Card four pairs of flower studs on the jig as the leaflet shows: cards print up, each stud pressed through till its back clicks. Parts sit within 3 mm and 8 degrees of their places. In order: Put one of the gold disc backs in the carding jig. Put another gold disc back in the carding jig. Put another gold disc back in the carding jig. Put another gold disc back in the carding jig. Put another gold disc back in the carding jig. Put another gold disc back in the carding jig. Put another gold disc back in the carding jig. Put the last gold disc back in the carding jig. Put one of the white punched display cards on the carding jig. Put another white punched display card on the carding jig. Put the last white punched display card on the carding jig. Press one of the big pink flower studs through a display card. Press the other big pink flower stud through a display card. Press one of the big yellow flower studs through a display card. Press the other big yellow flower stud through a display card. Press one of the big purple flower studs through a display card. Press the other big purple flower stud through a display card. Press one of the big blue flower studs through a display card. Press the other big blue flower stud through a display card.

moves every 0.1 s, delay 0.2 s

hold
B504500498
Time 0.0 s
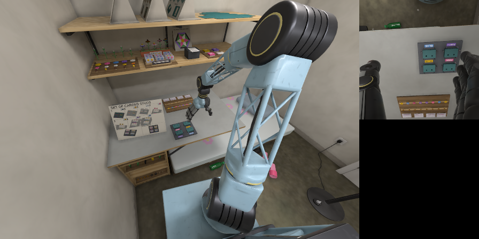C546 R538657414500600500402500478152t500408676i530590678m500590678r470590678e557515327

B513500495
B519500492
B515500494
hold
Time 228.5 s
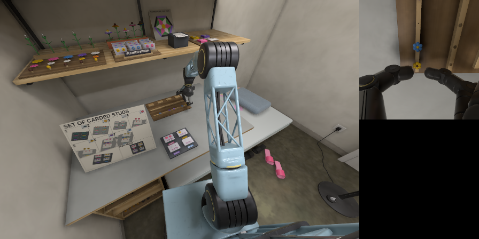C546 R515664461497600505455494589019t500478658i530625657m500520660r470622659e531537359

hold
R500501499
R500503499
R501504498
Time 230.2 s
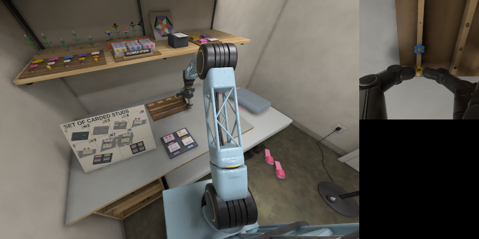C546 R516668461498600506455494589012t500481658i530625657m500516660r470622660e530538359

Rr500498502
Ri500495504
Ri500495504r500498501
R500500500i500495504
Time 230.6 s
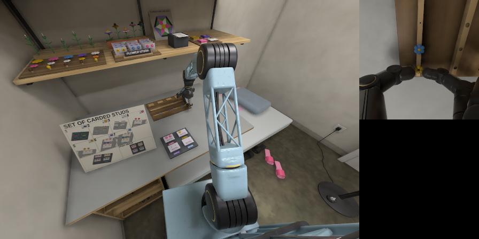C546 R516668461498600506455494589011t500481658i530618662m500516660r470619662e530538359

R500498500
R500496500
R500494500
R500492500
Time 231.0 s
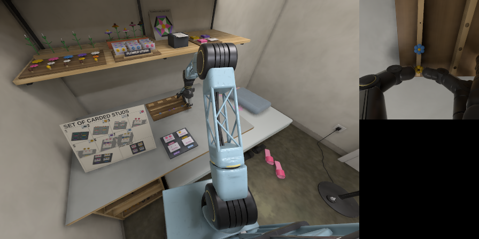C546 R516667461498600506455494589011t500481658i530614666m500516660r470613667e530538359

R500491500
R500490499
R500490498
R499489495
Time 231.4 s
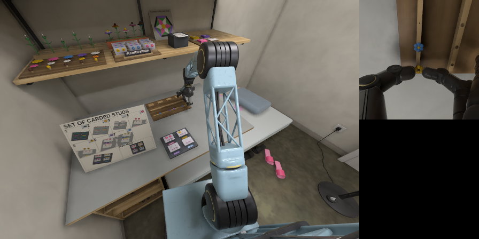C546 R516663461498600506455494589011t500481658i530613666m500516660r470613667e530536358

R498491485
R497492473499501500500
R496494461
R495495454
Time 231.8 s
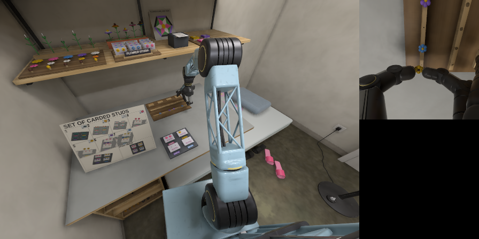C546 R515659454498600505455494589011t500481658i530613666m500516660r470613667e530531352

R494496448500500500500
R494496445500501500500
R493498443
R494499443
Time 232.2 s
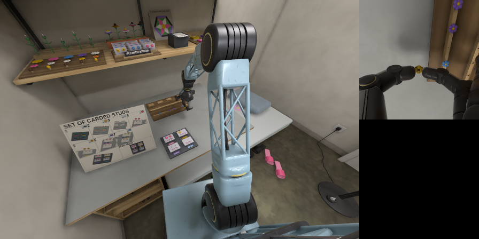C546 R512658433498600506456493590011t500481658i530613666m500516660r470613667e530520337

R494500444
R493501445499501500500
R493502446
R494503448
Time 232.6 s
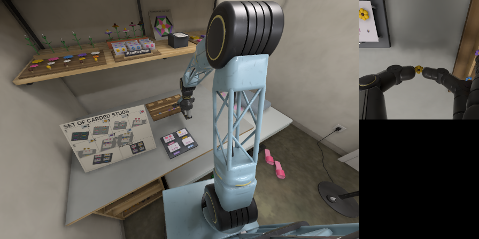C546 R509658412498600507456493590011t500481658i530613666m500516660r470613667e530513325

R495504455
R496505464
R497506475
R498507484
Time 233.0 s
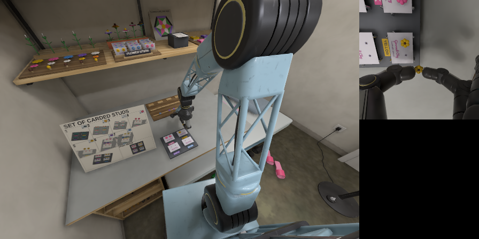C546 R507659391498600507457493590011t500481658i530613666m500516660r470613667e531507311

R499508493
R500508498
hold
hold
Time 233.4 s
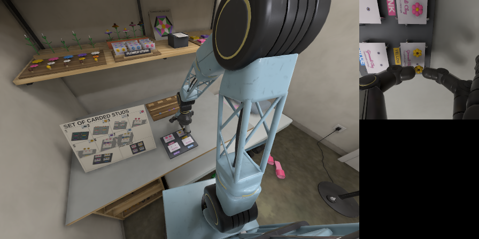C546 R506663385498600506457494590011t500481658i530613666m500516660r470613667e530506309

hold
R500501499500499500500
R500502499500498500500
R500502499500498500500
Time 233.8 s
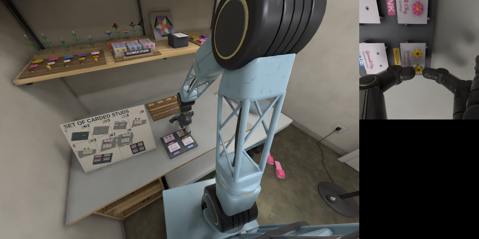C546 R506663385498600506456494590011t500481658i530613666m500516660r470613667e530506309

R500502500500498500500
hold
R500500500
hold
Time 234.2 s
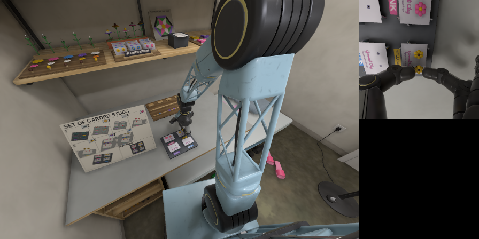C546 R506664385498600506454494589011t500481658i530613666m500516660r470613667e530507310

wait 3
R500501500
hold
R500502500
R500503500
R500503500
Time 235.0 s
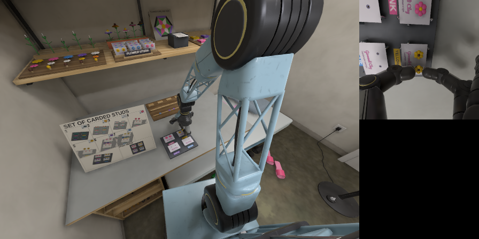C546 R506665385498600506454494589011t500481658i530613666m500516660r470613667e530507310

R500500500
Rt500501500m500497498
hold
hold
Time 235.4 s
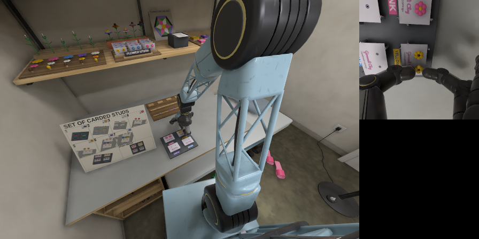C546 R506665385498600506454494589011t500481658i530613666m500516660r470613667e530507311

hold
hold
hold
hold
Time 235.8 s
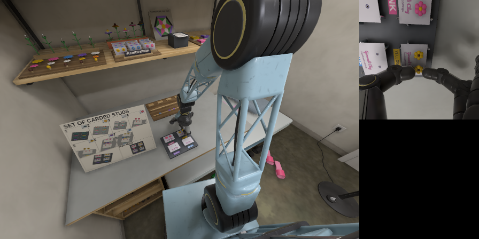C546 R506665385498600506454494589011t500481658i530613666m500516660r470613667e530507311

hold
hold
R501499500
R501498500
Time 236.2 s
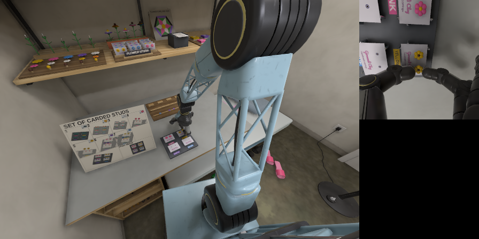C546 R506665385498600506454494589011t500481658i530613666m500516660r470613667e530507311

hold
R500499500
hold
hold
hold
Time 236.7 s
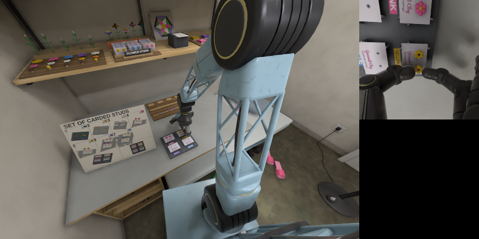C546 R506664385498600506454494589011t500481658i530613666m500515660r470613667e530507310

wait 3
R500500501
R500501501
R500502500
R500502500
R500503500
hold
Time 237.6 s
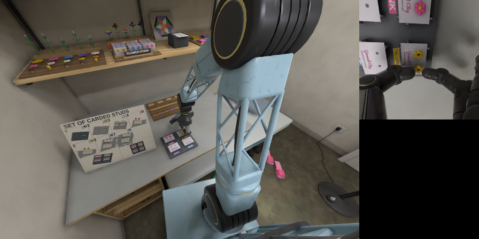C546 R506665385498600506454494589011t500481658i530613666m500515660r470613667e530507311

hold
hold
R501501500t500503498i500499500m500495498r500504497
R501502500t500504498i500496503r500501499
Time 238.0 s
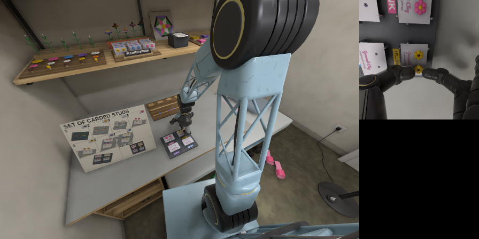C546 R506665385498600506454494589011t500481658i530613666m500515660r470613667e530507311

R500503500i500493504m500494498r500499501
R500503500i500492505r500497502
R500503500i500493504m500494497
R500503500i500492504r500498501
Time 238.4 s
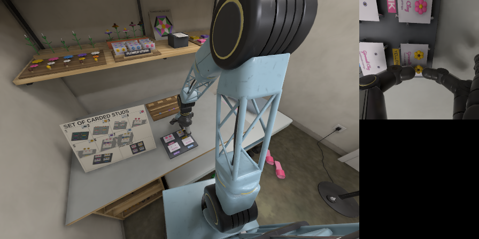C546 R506666385498600506454494589011t500481658i530609669m500515660r470610669e530507312

R500503500i500493504r500497502
R500504500i500493503r500496502
R500505500i500494503r500496502
R500506500
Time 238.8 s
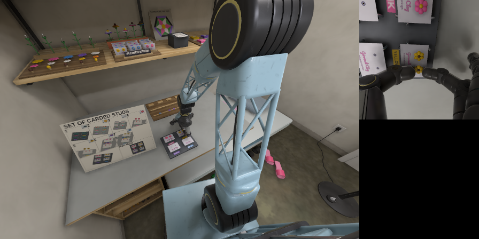C546 R506667385498600506454494589011t500481658i530600674m500516660r470608670e530508313

R500506499r500496502
R500507500r500495503
R500507500
R500500500r500496502
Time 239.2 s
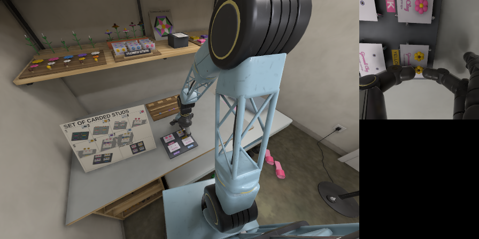C546 R506668385498600506454494589011t500481657i530595676m500516659r470604672e530508313

hold
hold
Rr500498500
hold
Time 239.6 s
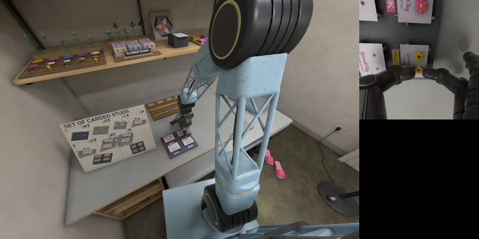C546 R506667385498600506454494589011t500481658i530595676m500516660r470598675e530508313

Rr500498501
Rr500498501
Rt500502499m500497499r500499500
R500500500t500499500m500500501r500501500
R500499500m500501500
hold
Rt500498500m500502500
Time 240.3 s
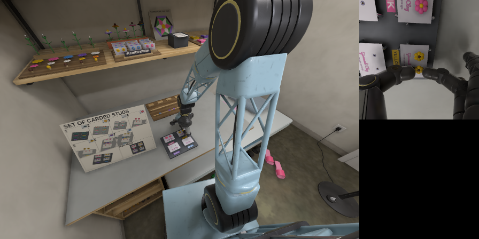C546 R506667385498600506454494589012t500481658i530595676m500516660r470595676e530508313

Rt500497500i500512494m500503500r500511494
Ri500517491m500503500r500515491
Ri500521487r500516490
Ri500518487r500515490
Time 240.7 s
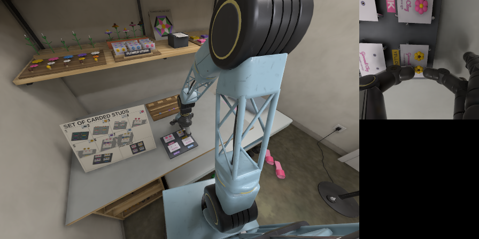C546 R506667385498600506454494589015t500479658i530597676m500518660r470599675e530508313

R500496500i500513490r500514490
R500491500i500509493r500510492
R498486504i500505496r500506495
R495483510r500503497
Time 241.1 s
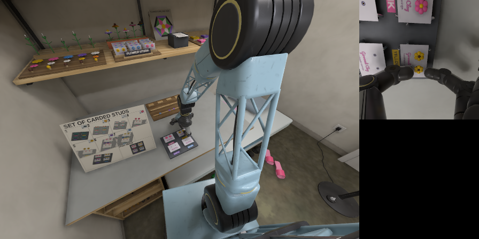C546 R506666385498600506454494589019t500478658i530621660m500520660r470621660e530507311

R489485521
R483489532
R480495540
R478497544
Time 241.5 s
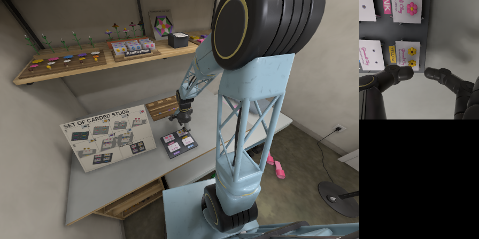C546 R504660390498600506454494589019t500477658i530625657m500520660r470624658e530507311

R478498545
R477499545
R478501544
R478502544
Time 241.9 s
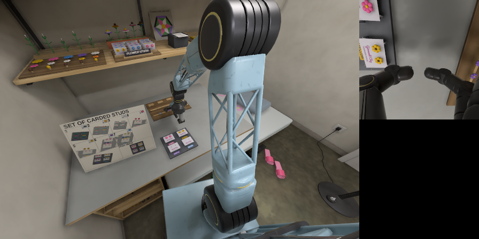C546 R494658410498600505454495589019t500477658i530625657m500520660r470625657e524514326

R478503544500501501500
R478503543
R481505537
R485507530
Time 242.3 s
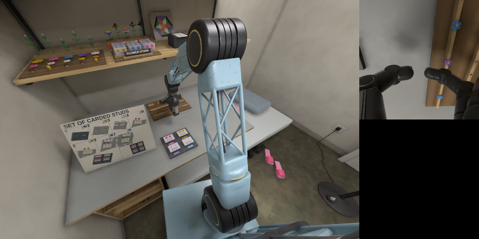C546 R484659429498600504455495589019t500477658i530625657m500520660r470625657e518524340

R490509520
R495512511
R498511504
R500508500501500500500
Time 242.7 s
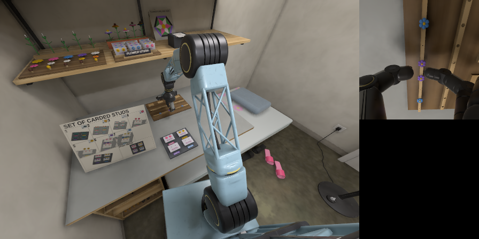C546 R479662440498600504455495589019t500477658i530625657m500520660r470625657e515530347

R501504499
hold
hold
R500500500
